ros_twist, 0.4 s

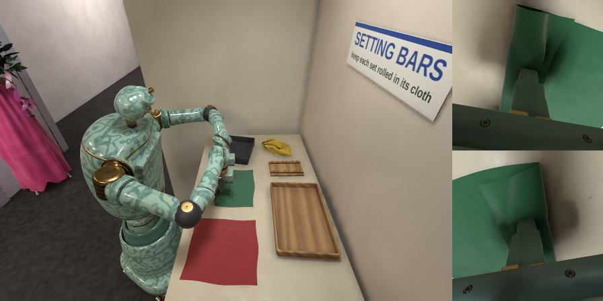R 480 -64 28, 0 0 -100, -100 4 0, 0. L 484 55 28, -1 -1 -100, 100 -3 -1, 0. Base. Camera 577 -816 786, -7 82 -57, 100 5 -5

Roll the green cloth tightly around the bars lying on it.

right_twist: {linear: {x: 0.007, y: -0.001, z: 0.000}, angular: {x: 0.00, y: 0.00, z: 0.00}}
right_gripper: {position: 0.000}
left_twist: {linear: {x: 0.006, y: -0.001, z: 0.000}, angular: {x: 0.00, y: 0.00, z: 0.00}}
left_gripper: {position: 0.000}
cmd_vel: {linear: {x: 0.000, y: 0.000}, angular: {z: 0.000}}
